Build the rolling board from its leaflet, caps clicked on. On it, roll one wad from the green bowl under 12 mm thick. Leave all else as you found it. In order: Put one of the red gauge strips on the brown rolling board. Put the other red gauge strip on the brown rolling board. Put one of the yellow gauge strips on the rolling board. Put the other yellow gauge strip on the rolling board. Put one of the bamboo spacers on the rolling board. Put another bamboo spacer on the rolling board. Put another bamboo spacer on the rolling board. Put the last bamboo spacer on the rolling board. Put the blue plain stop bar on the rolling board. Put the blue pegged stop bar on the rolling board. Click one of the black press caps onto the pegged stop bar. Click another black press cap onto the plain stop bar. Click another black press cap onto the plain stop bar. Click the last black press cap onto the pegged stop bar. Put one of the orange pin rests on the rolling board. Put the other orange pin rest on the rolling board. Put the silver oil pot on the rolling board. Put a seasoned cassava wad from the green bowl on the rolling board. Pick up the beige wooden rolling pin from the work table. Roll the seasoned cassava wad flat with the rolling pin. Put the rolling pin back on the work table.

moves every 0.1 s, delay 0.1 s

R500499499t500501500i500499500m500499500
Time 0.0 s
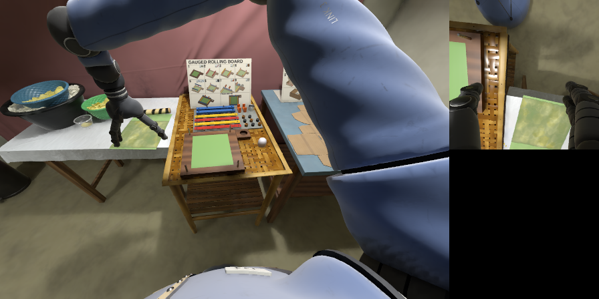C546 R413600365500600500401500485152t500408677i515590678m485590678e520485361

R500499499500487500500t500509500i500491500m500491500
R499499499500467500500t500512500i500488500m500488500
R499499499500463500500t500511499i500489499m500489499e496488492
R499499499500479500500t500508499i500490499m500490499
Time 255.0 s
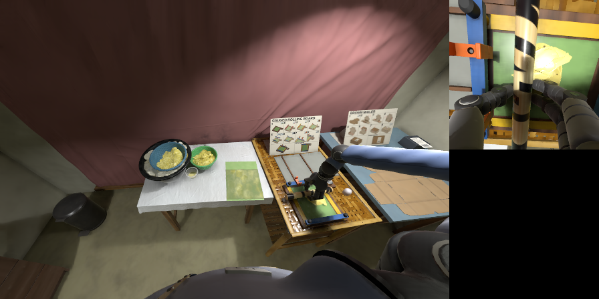C546 R633718364500600499516499401031t500470676i515524678m485523678e683567292

R499490498
R499485499
R499483499
R497478500
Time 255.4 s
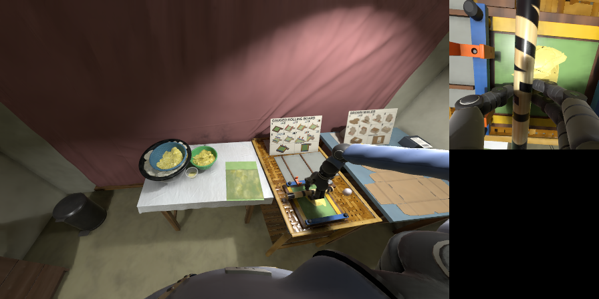C546 R633715364500600500516500401031t500470676i515524678m485523678e683566290

R495471502
R494465504
R493461504
R494464504
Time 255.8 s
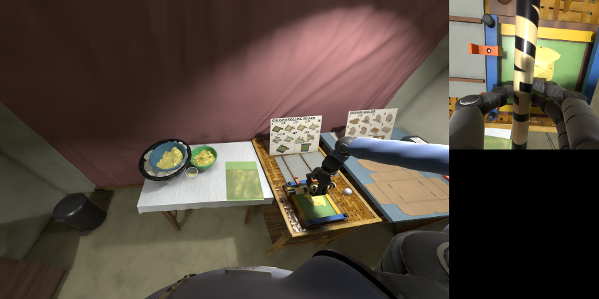C546 R631702366500600500516500401031t500470676i515524678m485523678e685562287

R495471503
R496480502
R497490500
hold
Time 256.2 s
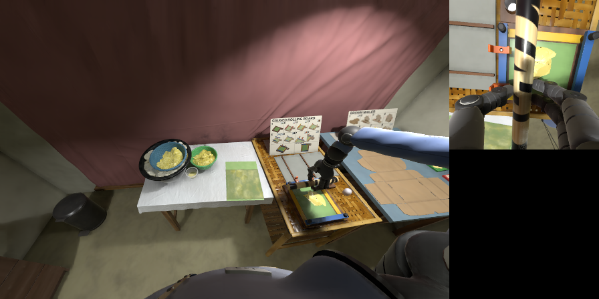C546 R629692367500600500516500401031t500470676i515524678m485523678e685561287

hold
R496497508
R492496518
R489495527
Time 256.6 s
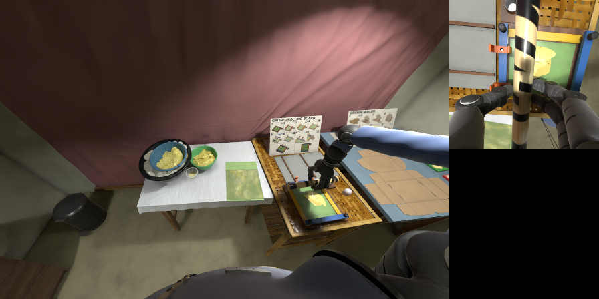C546 R628692370500600499516500401031t500470676i515524678m485523678e684562290

R488495532e487504530
R489495528
R490495521
R494496510
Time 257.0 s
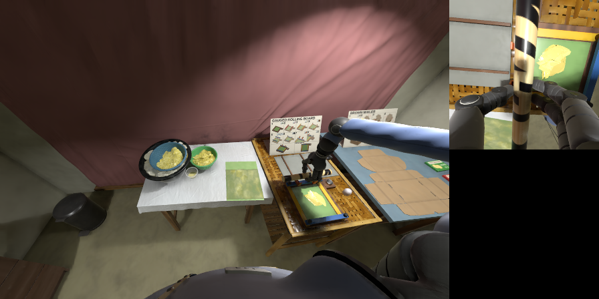C546 R624691382500600499516499401031t500470676i515524678m485523678e680563300

hold
R500498498
hold
R499498497
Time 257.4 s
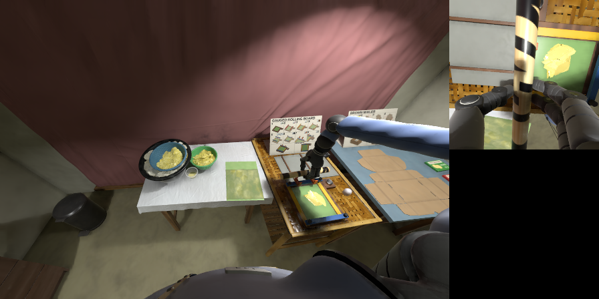C546 R623691384500600499516499401031t500470676i515524678m485523678e679563301

R498500487
R498503474
R497507459501501500500
R497508450
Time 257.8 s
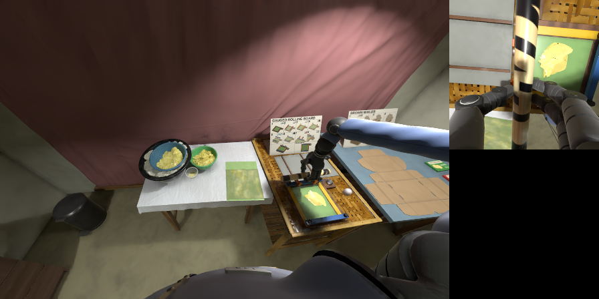C546 R623692376500600500516499401031t500470676i515524678m485523678e682563294

R497509445500501500500
R496511447
R496516453500501500500
R496521462
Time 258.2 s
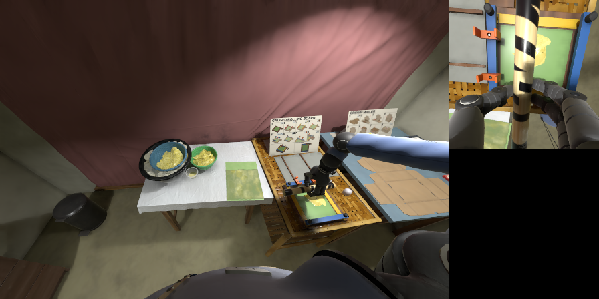C546 R621698355501600500515500401031t500470676i515524678m485523678e686561283

R498528477
R499533491
R499529498
R499521499e497504509
